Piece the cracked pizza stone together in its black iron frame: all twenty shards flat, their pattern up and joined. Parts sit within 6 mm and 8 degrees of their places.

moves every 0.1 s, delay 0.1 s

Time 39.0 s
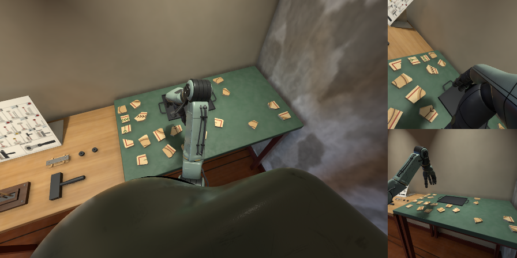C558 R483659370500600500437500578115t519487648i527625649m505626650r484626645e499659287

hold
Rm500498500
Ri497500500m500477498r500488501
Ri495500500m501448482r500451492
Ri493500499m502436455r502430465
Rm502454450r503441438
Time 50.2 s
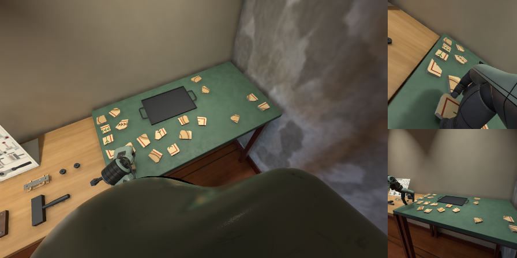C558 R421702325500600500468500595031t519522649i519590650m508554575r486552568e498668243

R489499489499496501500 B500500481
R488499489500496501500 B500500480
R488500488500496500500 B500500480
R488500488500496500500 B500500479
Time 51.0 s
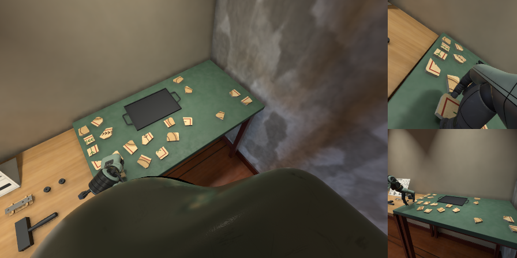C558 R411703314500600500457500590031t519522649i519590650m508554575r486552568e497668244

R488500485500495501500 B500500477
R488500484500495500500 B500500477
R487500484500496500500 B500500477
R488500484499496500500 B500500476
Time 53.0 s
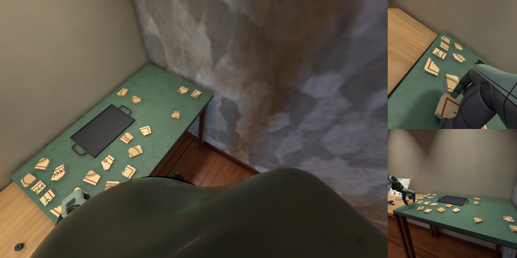C558 R387703274500600500427500568031t519522649i519590650m508554575r486552568e494668246

R493500480499495501500 B500500478
R494500481499495500500 B500500478
R495499481500495500500 B500500478
R495500481500496500500 B500500478
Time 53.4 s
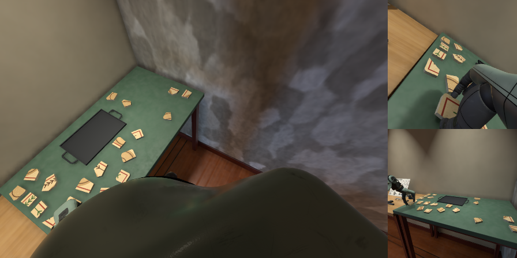C558 R384702265500600500423500563031t519522648i519590650m508554575r486552568e493668246

R495500482499496500500 B500500479
R496499482499495500500 B500500480
R496499482500495500500 B500500480
R496500482500496500500 B500500481
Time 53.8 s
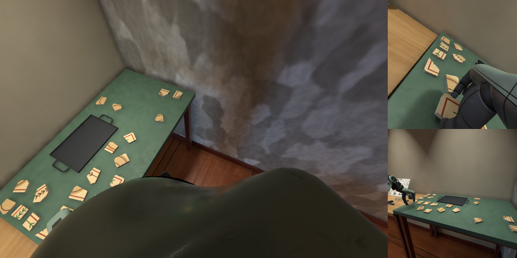C558 R382702257500600500418500558031t519522648i519590650m508554575r486552568e492668246

R497500482499496500500 B500500481
R498500483499496500500 B500500482
R498500484500496500500 B500500483
R498500485500497500500 B500500483
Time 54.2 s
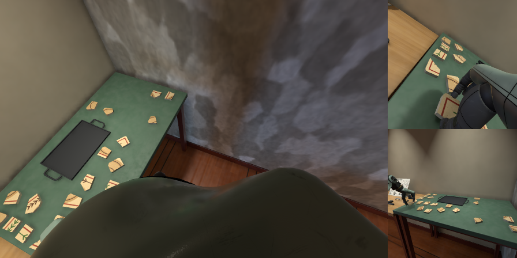C558 R380702249500600500415500552031t519522648i519590650m508554575r486552568e491668245

R498499485500497500500 B500500484
R498499486500497500500 B500500485
R498500486499497500500 B500500485
R499500486499497500500 B500500486
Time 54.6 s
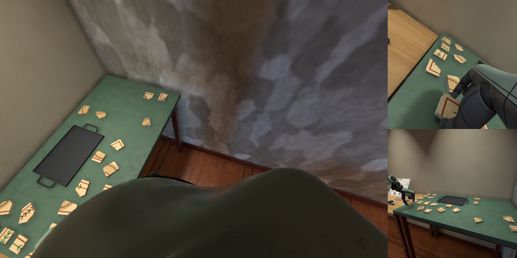C558 R380702242500600500412500548031t519522648i519590650m508554575r486552568e490668245

R499500487500497500500 B500500487
R499500488500497500500 B500500488
R500499488500497500500 B500500488
R500499489500497500500 B500500489
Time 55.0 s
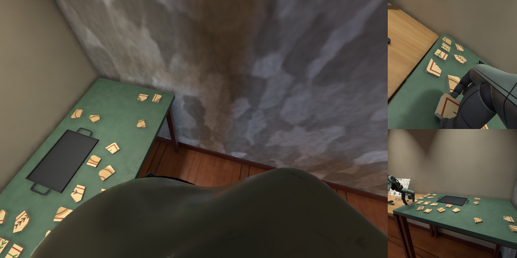C558 R379703236500600500410500544031t519522648i519590650m508554575r486552568e489668245

R500500491499498500500 B500500490
R500500491499498500500 B500500492
R500499491500498500500 B500500492
R500500492500498500500 B500500493
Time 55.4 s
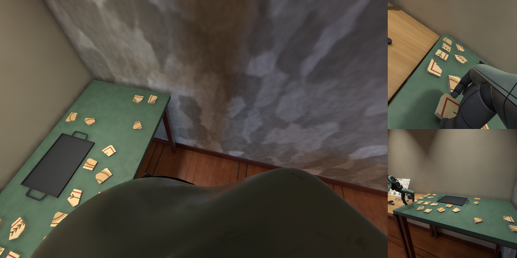C558 R379702232500600500409500541031t519522648i519590650m508554575r486552568e489668244

R500500493500498500500 B500500494
R500500494 B500500495
R500499495500499500500 B500500495
R500499496 B500500496
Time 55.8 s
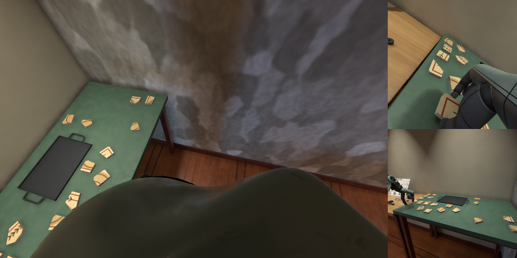C558 R379703228500600500408500538031t519522648i519590650m508554575r486552568e489668244

R500500496500499500500
R500500496 B500500499
R501500496500499500500
R501500494
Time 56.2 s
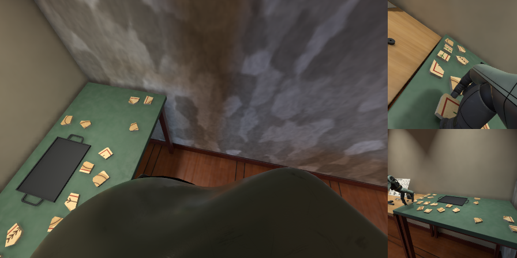C558 R379702226500600500407500537031t519522648i519590650m508554575r486552568e488668244

R501500494500499500500 B502500500
R502499496 B503500500
R502500497 B504500500
R503500497 B505500500
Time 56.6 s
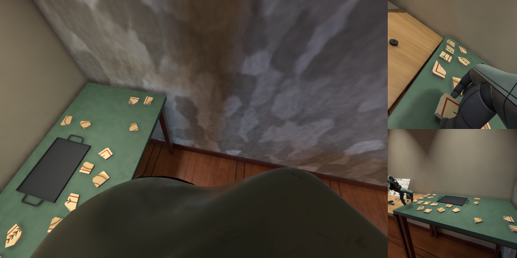C558 R380702224500600500407500536031t519522648i519590650m508554575r486552568e488668244

R505500495 B506500500
R505499494 B507500500
R505499493 B508500500
R505500493 B509500500
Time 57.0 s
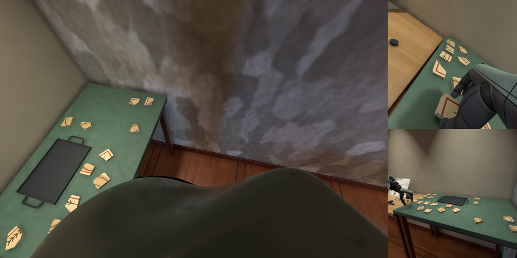C558 R381702222500600500407500536031t519522648i519590650m508554575r486552568e489668244

R506500492 B511500500
R507500492 B512500500
R508500491 B512500500
R508500490 B512500500
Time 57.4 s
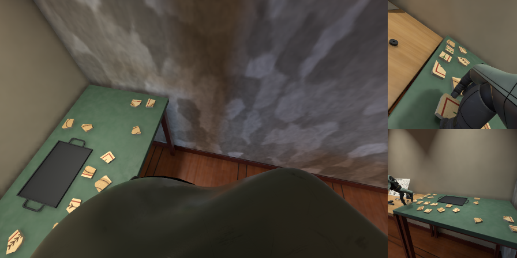C558 R384702219500600500407500536031t519522648i519590650m508554575r486552568e491668244

R509500489 B513500500
R509500489 B514500500
R509500489 B515500500
R509500488 B516500500
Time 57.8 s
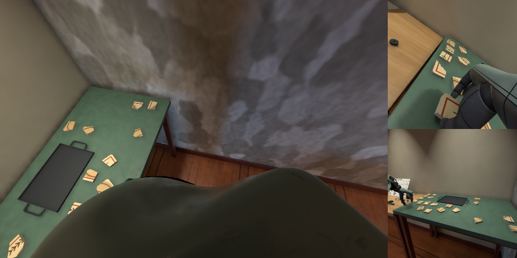C558 R388702214500600500407499536031t519522648i519590650m508554575r486552568e492668245

R510499487 B516500500
R510499487 B516500500
R510500487 B516500500
R510500487 B516500500
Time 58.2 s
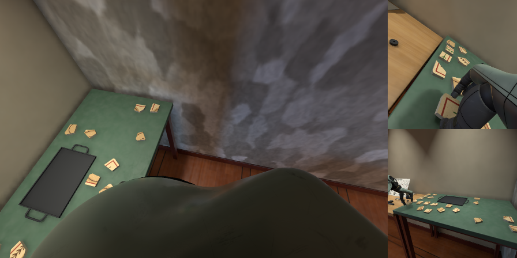C558 R393702208500600500407499536031t519522648i519590650m508554575r486552568e493668245

R510500487 B517500500
R510500488 B517500500
R510500488 B516500500
R510500487 B516500500
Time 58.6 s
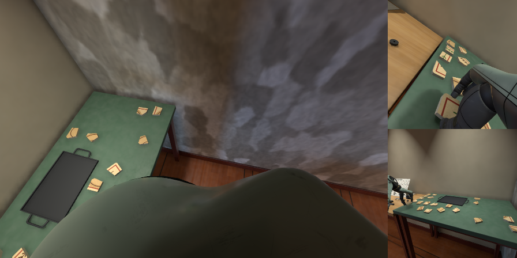C558 R397702202500600500407499536031t519522648i519590650m508554575r486552568e494668245

R510499487 B516500500
R510499487 B516500500
R510500488 B515500500
R509500489 B515500500
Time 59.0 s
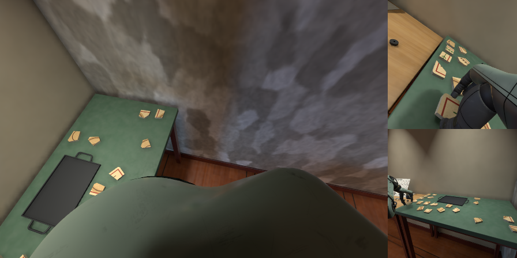C558 R402702197500600500407499536031t519522648i519590650m508554575r486552568e494668245

R509500489 B514500500
R508500489 B514500500
R508500490 B513500500
R508500490 B512500500
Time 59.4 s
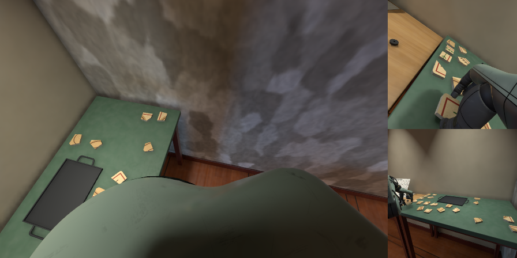C558 R406702192500600500407499536031t519522648i519590650m508554575r486552568e493668245

R507500491 B511500500
R506499492 B510500500
R506499493 B509500500
R506500493 B509500500
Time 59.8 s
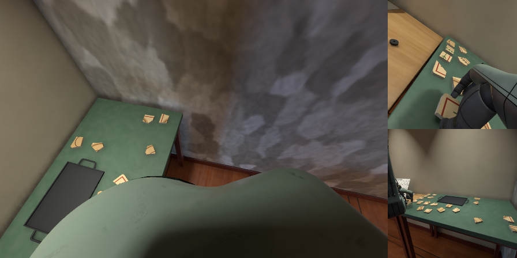C558 R409702188500600500407500536031t519522648i519590650m508554575r486552568e493668244

R505500494 B508500500
R504500495 B506500500
R503500496 B505500500
R502499497 B504500500
